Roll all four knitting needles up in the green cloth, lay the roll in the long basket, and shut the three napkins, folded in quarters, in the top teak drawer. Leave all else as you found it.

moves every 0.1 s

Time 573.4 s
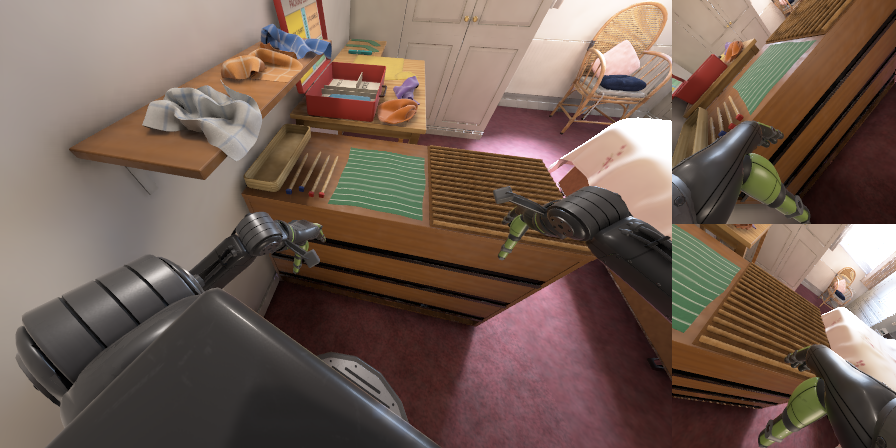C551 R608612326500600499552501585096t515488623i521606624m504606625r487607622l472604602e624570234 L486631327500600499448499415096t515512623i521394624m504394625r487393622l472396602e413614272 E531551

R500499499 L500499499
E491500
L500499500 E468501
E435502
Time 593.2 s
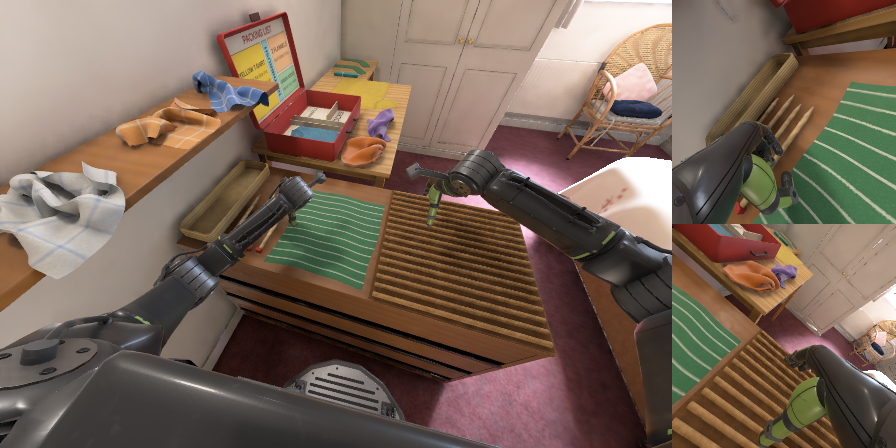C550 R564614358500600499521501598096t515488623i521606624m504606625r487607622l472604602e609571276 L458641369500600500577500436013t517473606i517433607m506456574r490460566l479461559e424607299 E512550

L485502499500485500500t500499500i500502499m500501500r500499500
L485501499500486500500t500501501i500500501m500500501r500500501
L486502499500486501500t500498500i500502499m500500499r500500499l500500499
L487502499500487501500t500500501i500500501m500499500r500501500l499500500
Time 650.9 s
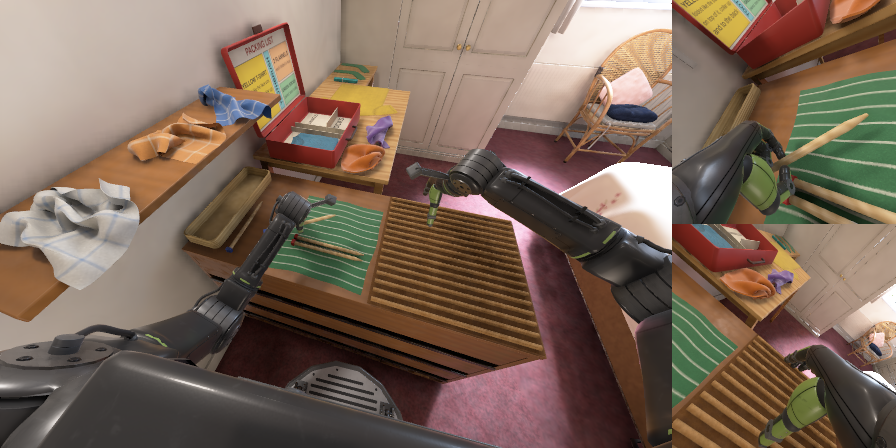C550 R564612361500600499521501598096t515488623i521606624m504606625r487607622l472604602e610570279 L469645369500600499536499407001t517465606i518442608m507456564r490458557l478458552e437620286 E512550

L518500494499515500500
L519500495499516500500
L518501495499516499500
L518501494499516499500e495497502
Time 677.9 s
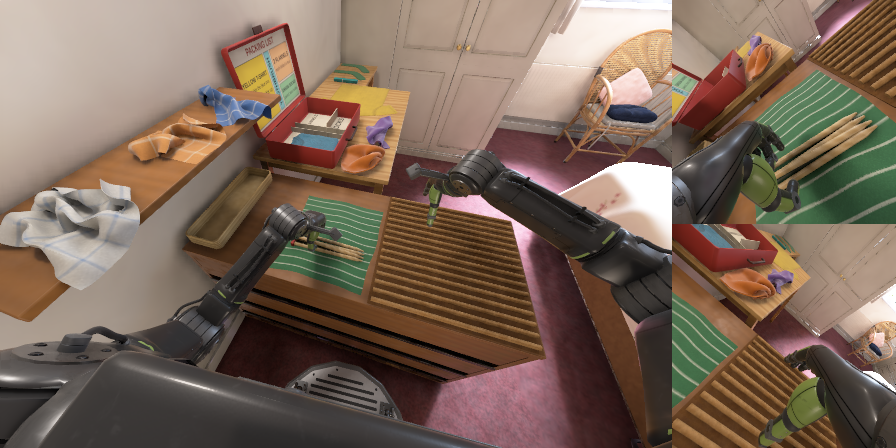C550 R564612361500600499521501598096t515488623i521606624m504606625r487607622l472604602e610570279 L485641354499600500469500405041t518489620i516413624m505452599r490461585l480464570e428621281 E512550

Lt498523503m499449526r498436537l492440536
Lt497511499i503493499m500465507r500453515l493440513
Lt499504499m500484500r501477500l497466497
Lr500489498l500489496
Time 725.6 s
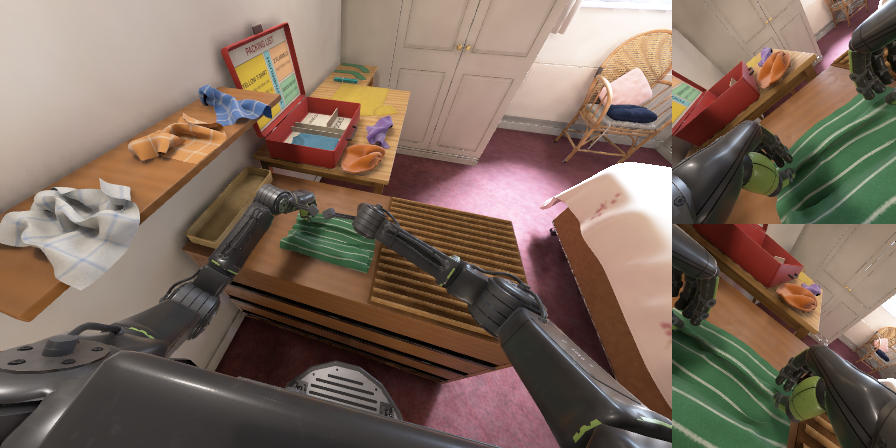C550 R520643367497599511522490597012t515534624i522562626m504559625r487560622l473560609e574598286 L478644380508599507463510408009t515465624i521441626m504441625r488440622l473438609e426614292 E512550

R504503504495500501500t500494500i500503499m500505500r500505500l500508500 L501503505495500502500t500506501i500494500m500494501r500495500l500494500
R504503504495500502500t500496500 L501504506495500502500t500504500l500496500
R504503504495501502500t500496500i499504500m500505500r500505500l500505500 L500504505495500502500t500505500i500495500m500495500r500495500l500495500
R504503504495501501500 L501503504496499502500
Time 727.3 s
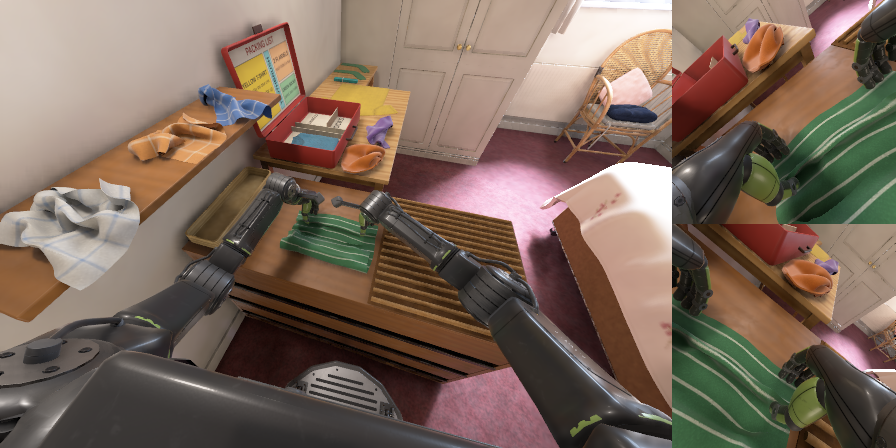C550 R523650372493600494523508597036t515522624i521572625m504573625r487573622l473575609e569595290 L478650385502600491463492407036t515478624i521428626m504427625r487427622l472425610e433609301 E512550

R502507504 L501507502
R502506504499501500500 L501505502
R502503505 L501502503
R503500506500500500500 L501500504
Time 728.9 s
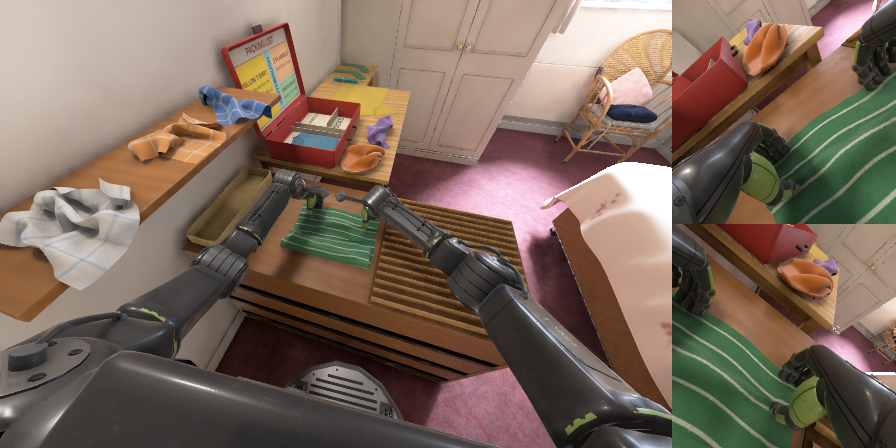C550 R526653381494600497523504597036t515522624i521572625m504572625r487573622l473575609e564590294 L481652395504600494463496407036t515479624i522427625m504428625r487427622l472425610e439604307 E512550

R498502497508500498500 L501502496508500497500i499501500m500496501
R499502497507500499500t500500501 L500502496507500498500
R499502497505500499500t501504500i500498500m500499500r500494500l500494500 L500502497505499498500t501496500i499502500m500501500r500506500l500506500
R499503498503500499500t502513498i500493499m500495499 L500503498t501489498i500505499m500505499
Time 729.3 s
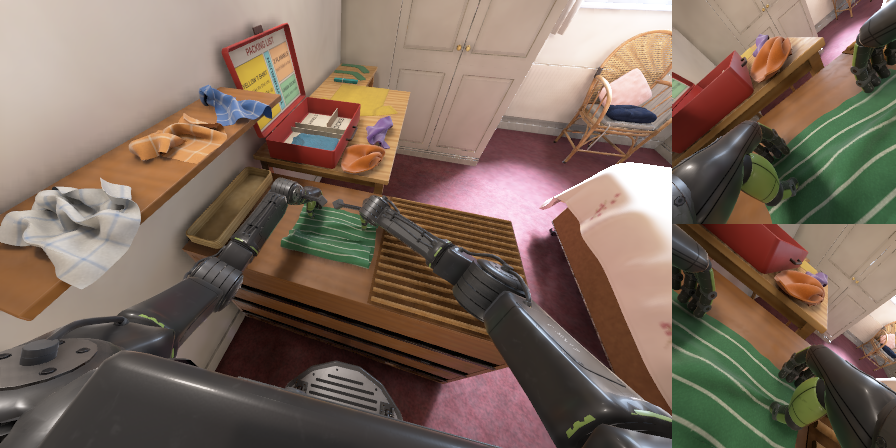C550 R525652381496600508523494597036t514523624i521572625m504574626r487572622l472573609e566593292 L481652395507600505463507407036t514478624i521428625m504425626r487428622l472426610e437609302 E512550

R500503498t503521495i500489498m500492498r500495500 L500504498501500499500t502481495i500509498m501507498
R500503498501500500500t501502500i500498500m500498499r500497500l500498500 L500503498t503473491i500514496m501509497r500502500l500502500
R500501497t500503500i500497500m500497500r500496500l500497500 L499501497501500500500t502484495i500509498m500506499r500502500l500502500
R500500496501500500500t499487503i500504501m500500501r500502500l500502500 L499499496t501494499i500505499m500505500r500503500l500503500
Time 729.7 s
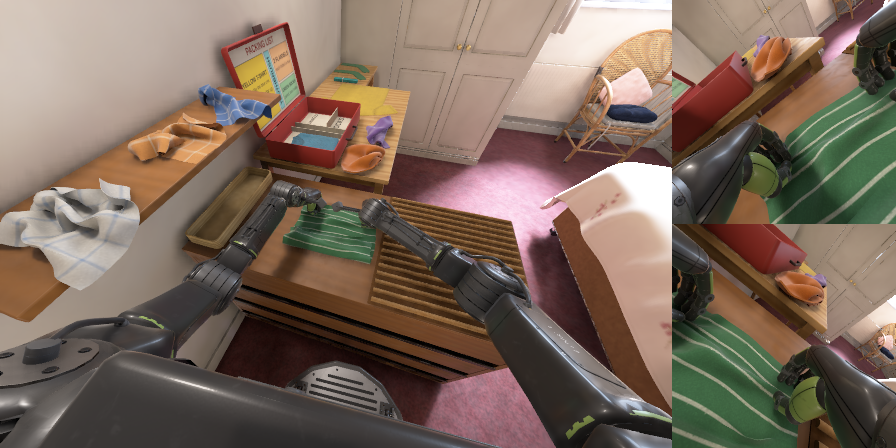C550 R525653380497600509523492597016t516536621i521565624m504569624r487566622l472568609e567594291 L481654394508600505463508407002t517455618i521441622m505434623r488433622l472431610e436609301 E512550

R500500496501500500500t499492503i500501501m500501501r500498500l500497500 L499499496501500500500r500504500l500504500
R500501496501500500500t500499501i500498500m500499500r500497500 L499499497501500500500t500503503i500501501m500503501r500505500l500505500
R500502495501500500500t500510498i500492498m500497499l500496500 L500499497502500499500t499504503r500504500
R500502495501500500500t502518494i500488497m500493498r500497500l500498500 L500500497t499505503i500500501r500504500l500504500
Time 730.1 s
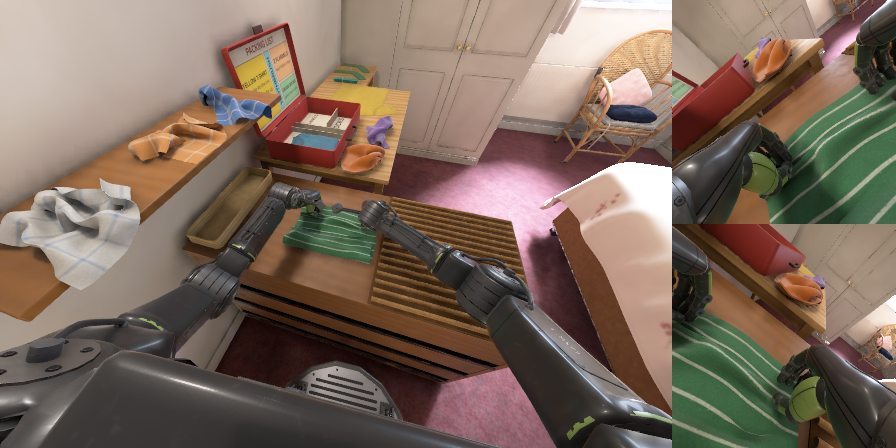C550 R524653379497599511523490597013t516536622i521562624m504567625r487563622l472565609e568595291 L481653393509599507464510407001t516456620i521442623m504438624r488439622l472437610e435611299 E512550

R500502497502500499500l500498500 L499500497501500500500t499504502r500504500l500504500
R500500497t501508497m500496499r500497500l500497500 L499500496501500500500t500504502
R499500496502500500500t501507498i499493498m500496500r500497500l500497500 L499500496501500499500t500503501m500501500
Rt500506498 L500501497501500499500r500501500
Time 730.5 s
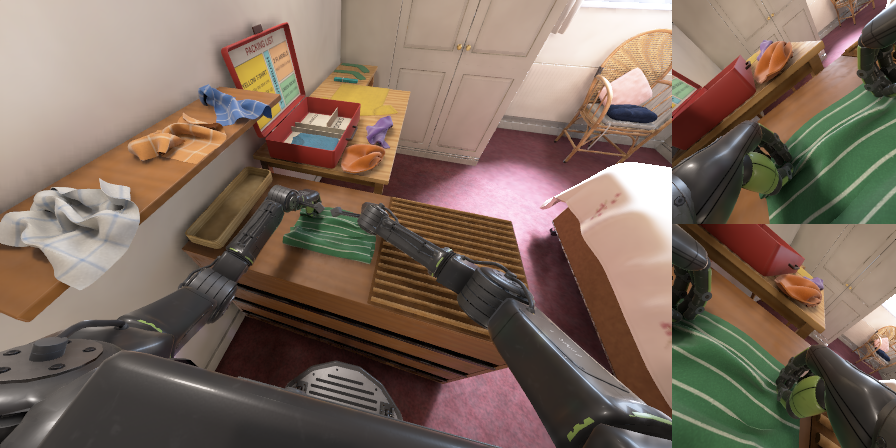C550 R524654378498599513523488596000t517548619i521557624m504561623r487560622l472562609e569596289 L480653392510599509464512408002t516458622i521442624m504439624r488443622l472441610e434612297 E512550

R500500497t500504499r500498500l500497500 L500501498501500500500t499504501l501501500
R501500498t500500501i500496499r500497500 Lt499505502i500499501
Rt500496502i500498500m500500501l500498500 Lt499506502m500500501
Rt500494503i500499500l500498500
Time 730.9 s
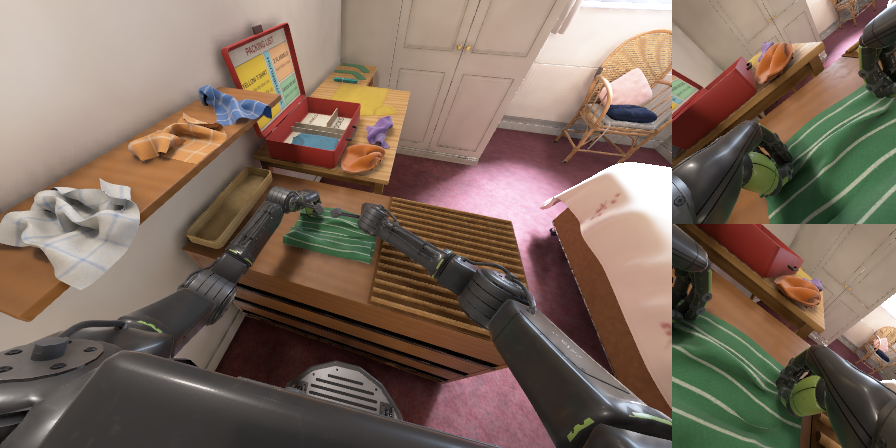C550 R524653378497599514523487596000t516548620i521556624m504559624r487557622l472559609e569596289 L480653392510599510464513408002t516458621i521441625m504439624r488443622l473442610e433612297 E512550

Rt499494503m500501501r500499500 Lt499506502r500501500
Rt500495502i501500500r500499500 Lt499506502l500501500
Rt500494502l501499500 Lt499506502
Rr500499500 L501501498t499506502
R500498499t499493502i500501501r500501500l500501500 L501498498t499507502i500499500r500499500l500498500
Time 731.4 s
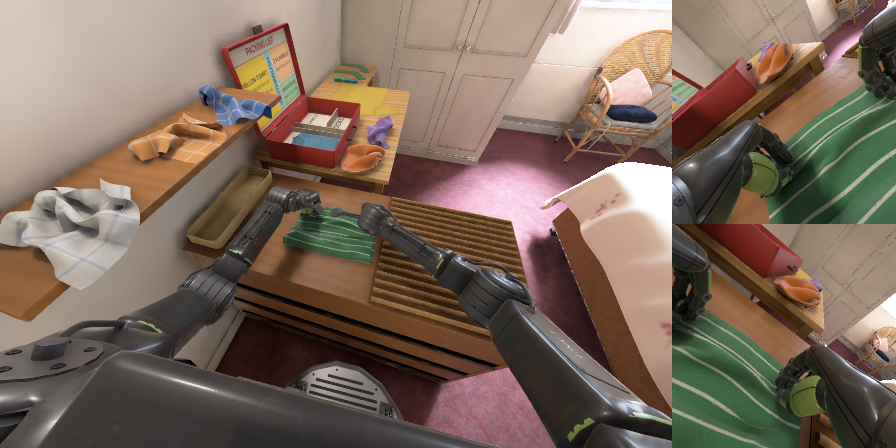C550 R524653378497599514523487596000t516544622i521557624m504560625r487555622l473557609e569596289 L480653392510599510464513408005t516460622i521440625m504439625r488444622l473443610e433612297 E512550

R499494499499500500500t499490503i499504501m500503501r500505500l500506500 L502495498499500501500t499509502i500497500m500498500r500495500l500495500
R498491500498500500500t499488502i500506501m500503501r500508500l500507500 L503492499498500501500t500509501m500497500r500492500l500494500
R498488501498500500500t500491501i500505500m500503500r500508500l500507500 L505489499498500501500t500507501i500496500m500497500r500493500l500493500
R498489501498500501500i500504500m500502500l500505500 L505489499498500501500
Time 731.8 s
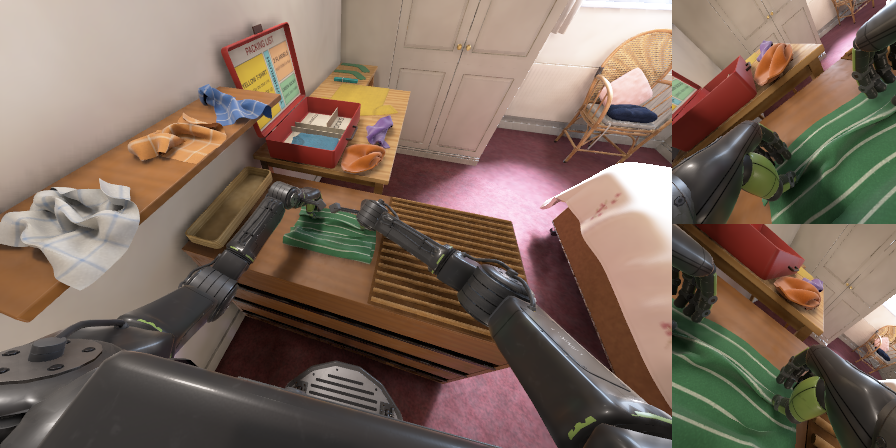C550 R523650378498599511523490597016t515532624i521562625m504563625r487563622l472564609e569595290 L481651392509599508464510407017t515469624i521437625m504437625r488437622l473436610e434611298 E512550

R498492501t500496500i500503500m500503500r500504500l500504500 L504491499t500504500i500496500m500496500r500495500l500494500
R499495500499500500500t500496500i500504500m500504500r500503500l500504500 L502494499498500500500t500503500
R500497499498500500500t500496500i500504500m500504500r500504500l500504500 L501497498t500505500i500496500m500495500r500495500l500495500
R500499498498500501500t500495500i500504500m500504500r500504500l500504500 L501499498499500501500i500496500
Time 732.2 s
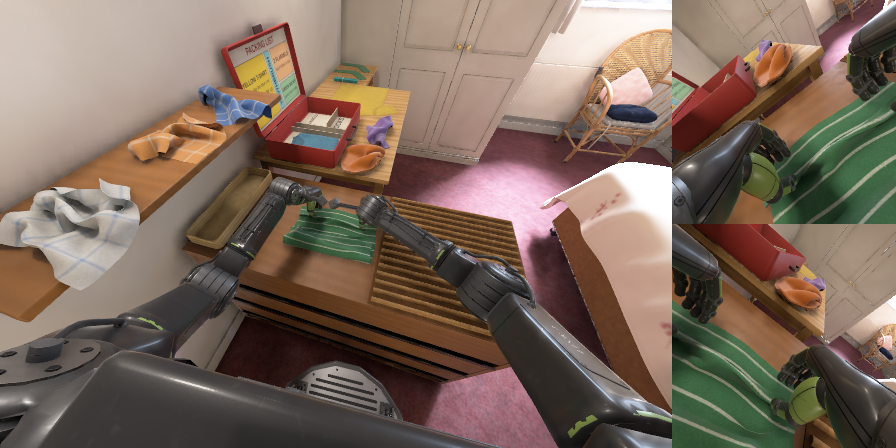C550 R523648379497600509523492597025t515527624i521567625m504567625r487567622l472569609e568593291 L482648391508600505464508407026t515474624i521433625m504432625r487432622l473430610e435610299 E512550

R500499498498500501500t500496500i500504500m500504500r500504500l500504500 L501500498498500501500t500505500i500495500m500496500r500496500l500496500
R500500498t500495500i500504500m500505500r500504500l500505500 L501499498498500501500t500504500m500496500r500496500l500496500
R500500498499500500500t500496500i500504500m500504500r500504500l500504500 L500499498t500505500i500496500m500495500r500495500l500495500
R500500498499500500500t500495500i500505500m500504500r500505500l500505500 L500500498499500501500t500504500i500496500m500496500r500496500l500496500
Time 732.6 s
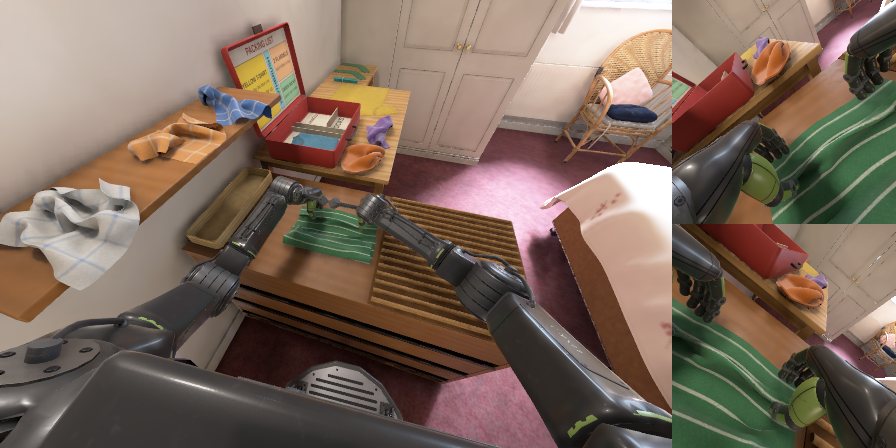C550 R522649378496600506523495597036t515522624i521572625m504573625r487573622l472575609e568593291 L482649391507600503464505407037t515479624i521427625m504427625r487426622l473424610e435610300 E512550

R500499498499500500500t500496500m500504500 Lt500505500i500495500m500496500r500496500l500496500
R501500498499500500500t500495500i500505500m500505500r500505500l500505500 L500500498499500500500t500504500i500496500m500496500r500496500l500496500
R501501499i500503500l500503500
R500502499 L500502498
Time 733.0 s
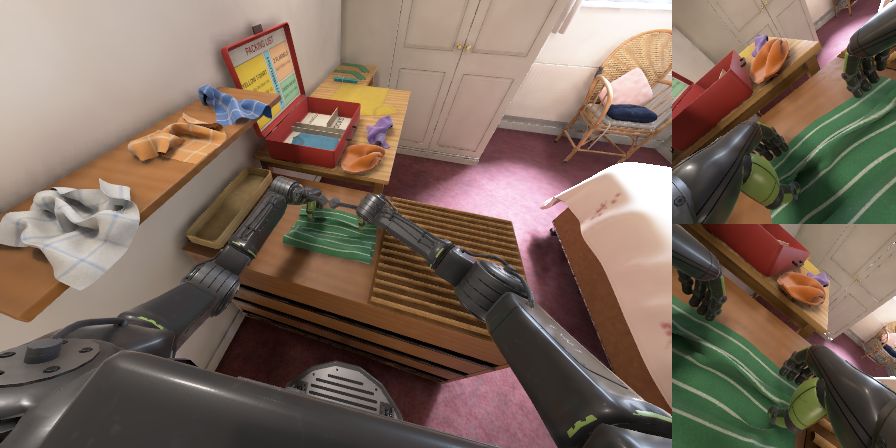C550 R522650378496600505523496597047t515516624i521578625m504578625r487579622l472581609e567593291 L482650390506600501464504407047t515484624i521422625m504422625r487421622l472419610e435610300 E512550

R500504499 L500504499
R501506499e499499501 L501506499
R501507499 L501507499
R501506499 L500507499
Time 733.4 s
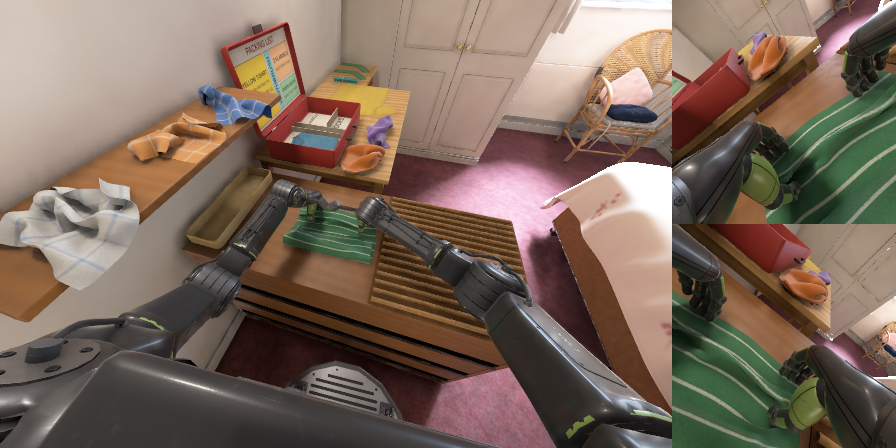C550 R522653376496600505523496597048t514515624i521578625m504579625r487579622l472581609e568594291 L482653389507600502464504407048t515485624i521422625m504422625r487421622l472419610e437611298 E512550

R500505498500500501500t501497500i500503500m500502500r500502500l500503500 L500504499t500503500i500497500m500498500r500498500l500497500
L500505499t500503500
R501505499t501496501 Lt500504500m500498500r500498500
Rt501495501
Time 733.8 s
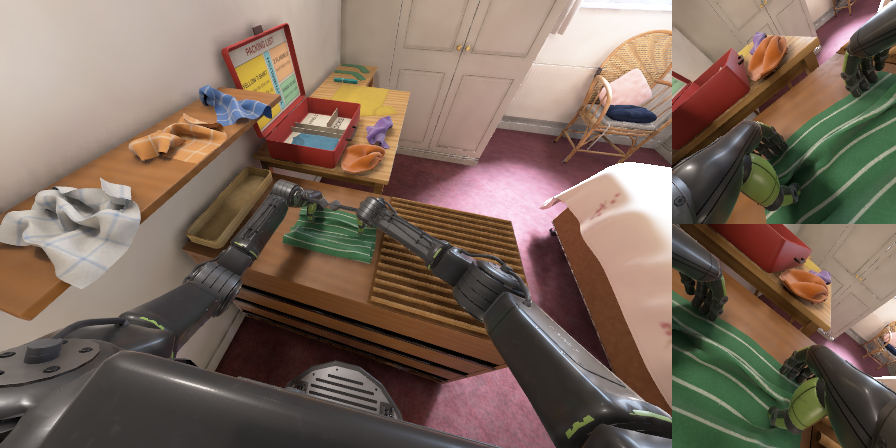C550 R522653379495600505523497597051t514515624i521581625m504580625r487581622l472583609e566593292 L482653391506600501464504407051t515486624i521419625m504419625r487419622l472416610e436610301 E512550

R500505499t501493501i500503500m500503500r501503500l500503500 Lt501506501i500497500m500497500r500497500l500498500
R500505499t502492500 L500505499t501507501
R500505499t502490500i500503500m500504500r500504500l501503500 L500505500t501509501i500496500m500496500r500496500l500497500
R501505500t502489500i500503500m500503500r500503500l501502500 L500505499t501510500m500497500r500497500l500497500
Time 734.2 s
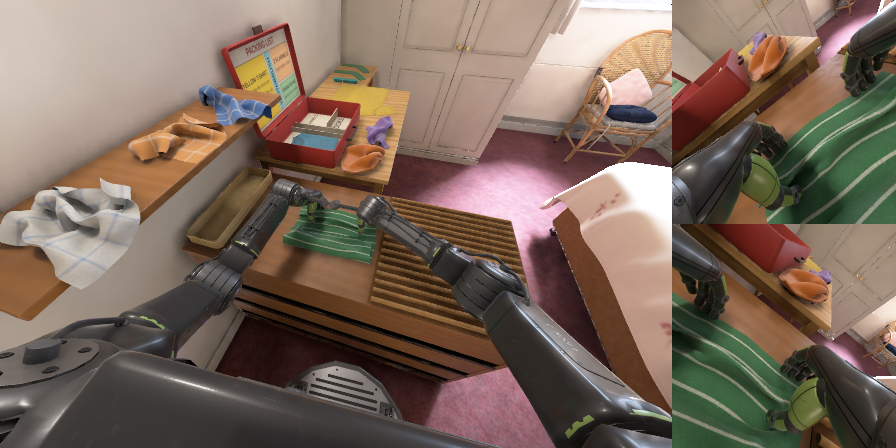C550 R522653379495600504523497597058t515511624i521584625m504584625r488585622l472587609e566593292 L482652392506600501464504407059t515490625i521416625m504416625r487415622l472413610e437609301 E512550

R501505500t502488500i500503500m500504500r500504500l500502500 L501505499t501510500i500497500m500496500r500496500l500497499
R500505500t501488500i500504500m500504500r500504500l500503499 L501505500499500501500t500511499i500497500m500496500r500496500l501497499
R500505500t501488499i500504500m500504500r500504500l500504499 L501505500t500511499i500496500m500496500r500496500l500497499
R501505501500500500500t501490499i500504500m500504500r500504500 L501505500t500510499i500496500m500496500r500496500l500495498
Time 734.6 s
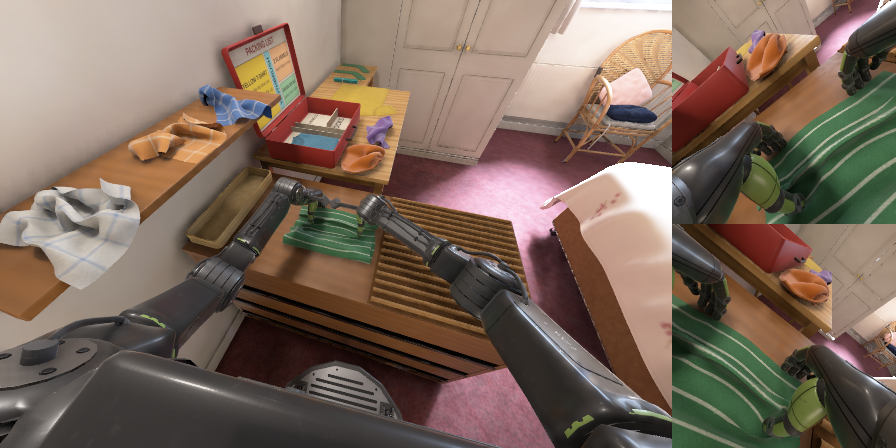C550 R523653379495600504522497597075t516500624i521589625m504589625r488590622l473590609e566593292 L483654391505600500464502407074t515500624i521411625m504411625r487410622l472409609e438609301 E512550

R501504501t501491499i500505500m500505500r500505500l499506498 L501504500t500509499i500495500m500495500r500495500l500495498
R501504500 L501504500
R501503500t500494499i500505500m500505500r500504500l500505498 L501503500t501505500i500495500m500495500r500496500l499494498
R501503500500500499500t499497500 L501503500m500495500
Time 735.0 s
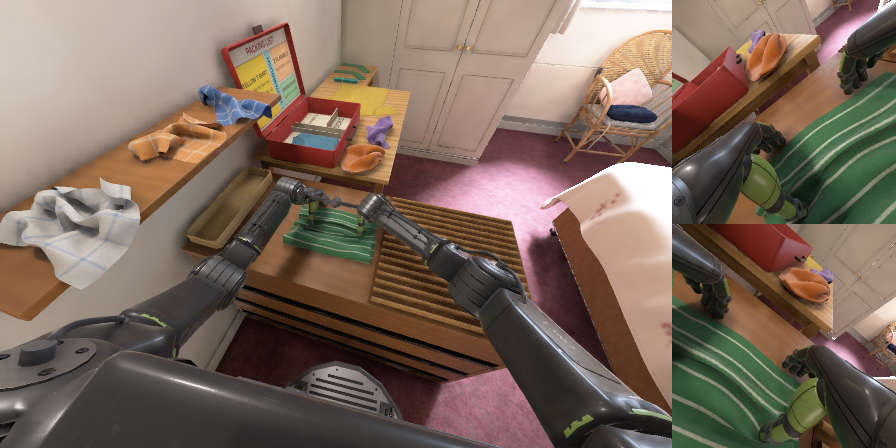C550 R523654380495600503522498597088t516491623i521595626m504594625r488595622l472596607e565593292 L483654392505600500464502407087t515508623i521405625m504406625r487405622l472405607e439609301 E512550

R501503501t499496500i500504500m501506500r500505500l500504498 L500503500t501503500i500495500m500492500r500495500l499495498
Rt499499500m501507500 L500503500t501501500m500493500
Rt499501500m501506500l500502499 Ll500498499
Rm500501500r500498499l500499500 Lt500498501
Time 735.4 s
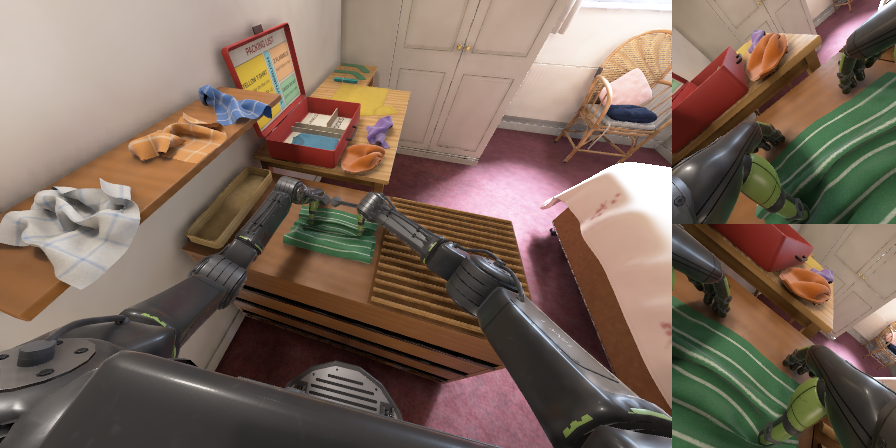C550 R523654380495600503522498597095t516489623i521598626m504600625r488599622l472597606e564592293 L483654393505600500464502407095t516510623i521401625m504400625r487401622l472401605e440608302 E512550

Rt499509502i499497500m500497500r500494500l500497501 Lt500497501
R501502499t499515503i499494501m500494500r500494500 Lt500496501m500501500
Rt500516503i500494501l499500500 Lt500495501m500502500
Rt500511502i500497500r500498500l499501500 Li500502500m500501500r500503500l500501501
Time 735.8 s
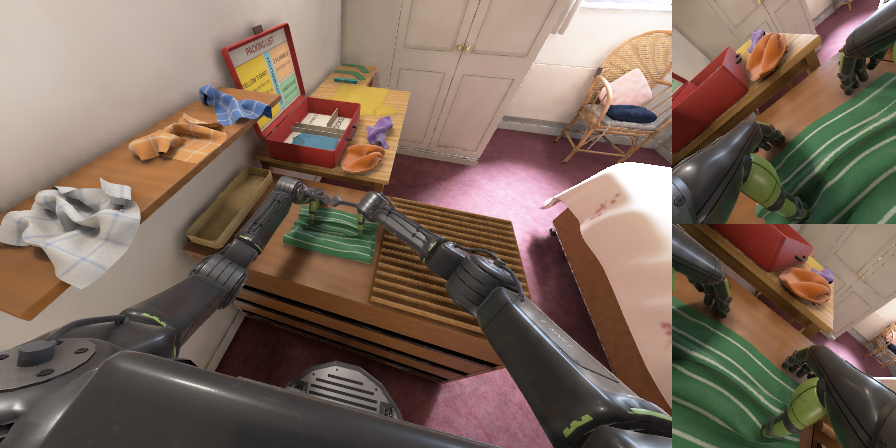C550 R523654380495600503522499597082t515497625i521592626m505595625r488592622l473591609e564592293 L483654393505600500464502407093t515509624i521401625m504400625r487401622l472402606e440608302 E512550

Rt500499499i500506499m499503500r500506500l499507497 Lt500491502i500505501m500502501r500506500l500504502
Rt500498499 Lt500487502i500507501m500503500
Rm500503500l500506497 L500502499t500490502i500504501
R500497497501501502500t500499500i500501500 L501497497499500497500i500501500
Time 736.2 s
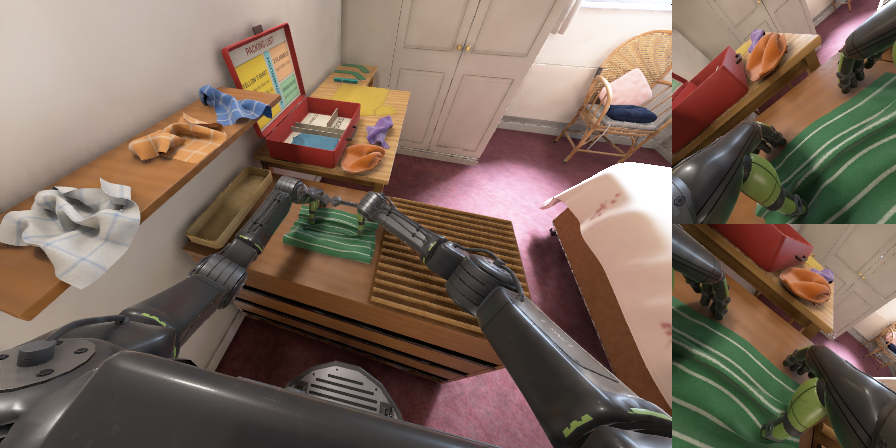C550 R523654380495600502522499597088t515495624i521598625m504598625r488598622l473595607e564592293 L483654392506600499464501407084t515504625i521408626m504402625r487407622l472406607e440608302 E512550

R498490496502501505500 L502491496499499495500t500499500i500494499m500499500r500495500l500496498
R496484496502501506500 L502485494499499494500t500503499m500499500
R496482494502501505500 L501481492499499495500t500504499
R496484490501501503500t500501500 L499483490
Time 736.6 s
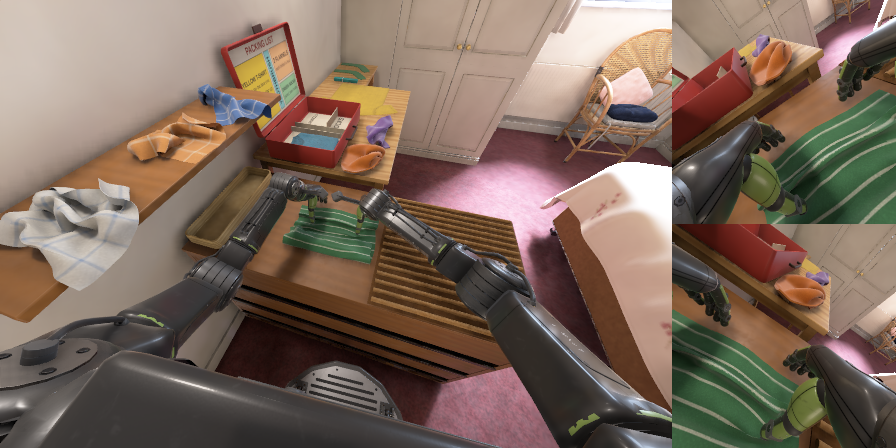C550 R521648378487599505524498597089t515495624i521598626m504598625r488598622l473595607e568593291 L484648389513599497466502406087t515504624i521402625m504401625r487402622l472404607e438609300 E512550

R497487488 L498486488499500499500
R496488485499500501500 L496488485
R495489481 L495489481499500500500
R494490478e510501496 L494490478499500501500
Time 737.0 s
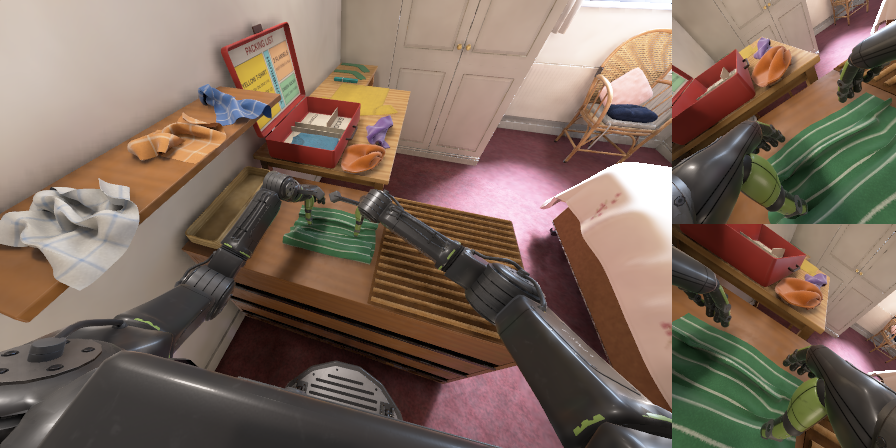C550 R519643371486599505525499597088t515496624i521598626m504598625r488598622l473595607e573594289 L482643382514599496466501406088t515505624i521402625m504401625r487402622l472404607e433611297 E512550

R493491476499500500500 L493491477
R493493477 L493493477499500500500
R493497478 L494496478
R494498478 L494497479
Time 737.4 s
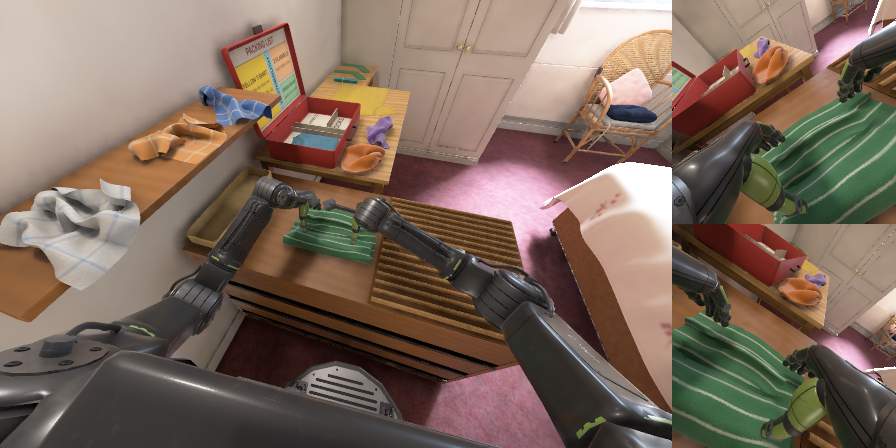C550 R516640363487599504526499597088t515496624i521598626m504598625r488598622l473595607e575595288 L479640375513599495465500406088t515505624i521402625m504401625r487402622l472404607e427614293 E512550

R494499478 L494499479
R494500479 L494500479
R494500480 L495500479
R495501482 L496500482
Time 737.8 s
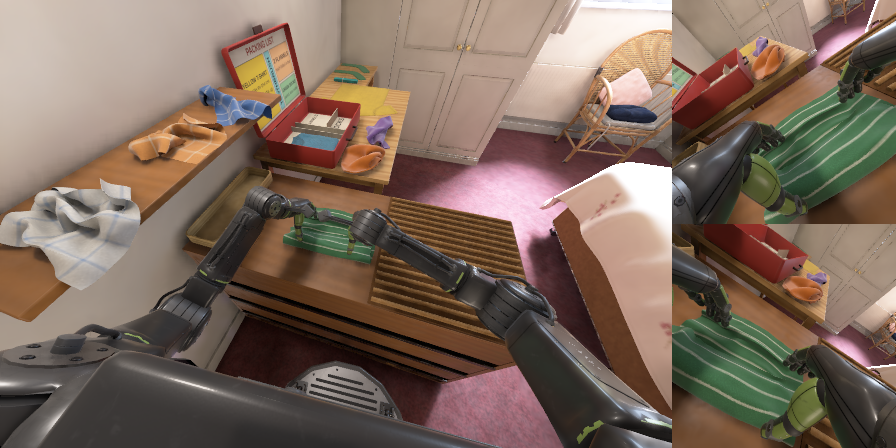C550 R513640355486599504526500597088t515496624i521598626m504598625r488598622l473595607e577599285 L476640367513599495465500406088t515505624i521402625m504401625r487402622l472404607e422616286 E512550

R497500486e503501498 L497500486
R498500492 L498499492
R500499497
hold
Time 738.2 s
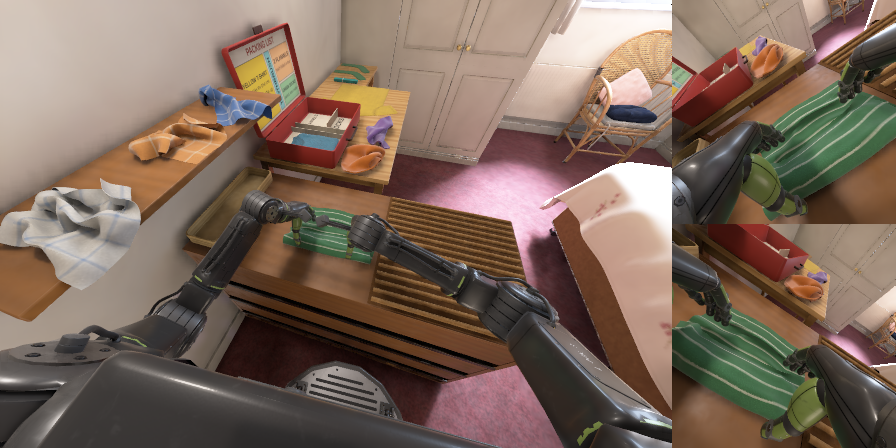C550 R512641352487599504526500597088t515496624i521598626m504598625r488598622l473595607e578599284 L475641363513599495465500406088t515505624i521402625m504401625r487402622l472404607e420617283 E512550

hold
L501499499m500501500
Lt500502500i498498500m500514498r500506500l500498499
Lt500504500i496495500m500536487r500527495l501515503
Lt500506499i495494499m502549463r502554470l505544495
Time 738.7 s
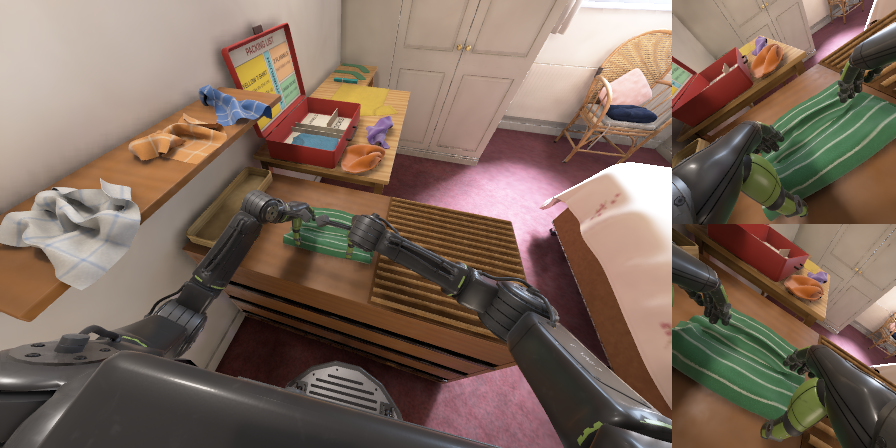C550 R512641352486599504526500597088t515496624i521598626m504598625r488598622l473595607e578599284 L475641363513599495465500406085t515506624i520400625m504412624r487407622l473405607e420617284 E512550

Lt500505499i496496499m502536458r503547452l507556469
Li498498499r502524454l504535453
Ll502511465
Lm500501494r500500492l500499486
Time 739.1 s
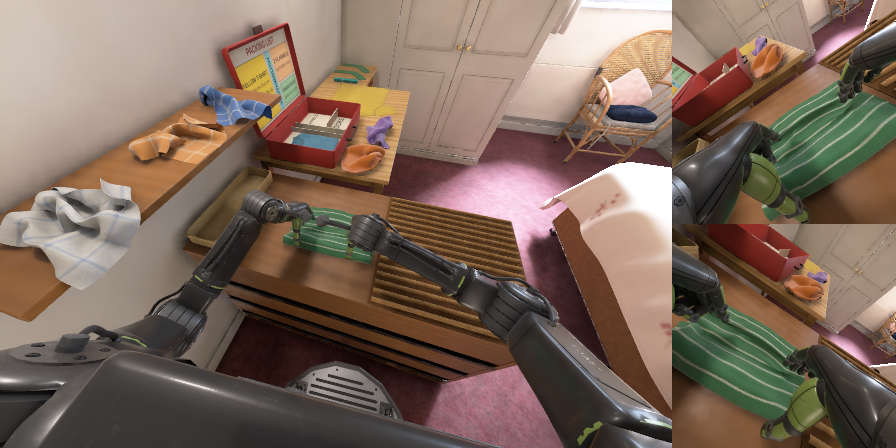C550 R512641352486599504526500597088t515496624i521598626m504598625r488598622l473595607e578599284 L475641363513599495465500406071t515512623i515396624m506456579r490460568l479462566e420617283 E512550

Lm500500495l501500496
Lr500500499
Rt500498500i499502500m500488499r500494500l499503499 Ll501500498
Rt500496500i497505499m500463486r500470494l501486503
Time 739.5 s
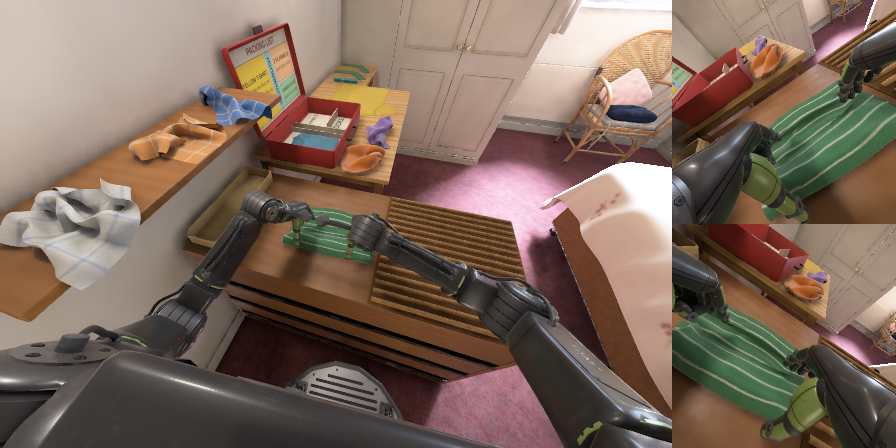C550 R512641352486599504526500597088t515495624i521598626m504598625r488598622l473595607e578599284 L475641363513599495465500406071t515512623i515396624m506456575r490460566l479462562e420617284 E512550

Rt500494499i495506498m501450463r501448473l505456495
Rt500495499m502463458r503453450l507444469 Ll500499499
Rm501485471r500476458l504465452
Ri499501500r501497477l501491463
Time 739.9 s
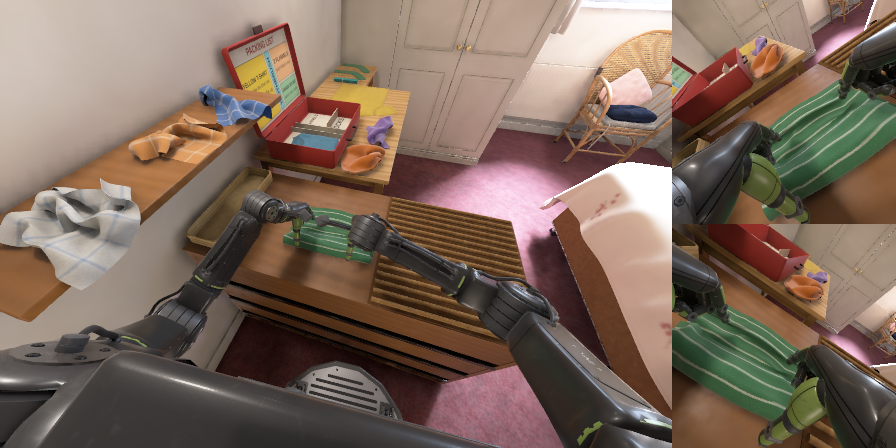C550 R512641352486599504526500597071t515488623i516605624m506544582r489540575l479537577e578599284 L475641363513599495465500406071t515512623i515396624m506456575r490460566l479461560e420617284 E512550

Rm500499494r501500492l500501486 Ll500500499
Rm501500495r501500495
Rr500500498l500500498
R500500499t500502501i500497501r500500499 L500500499t500499500i500501500
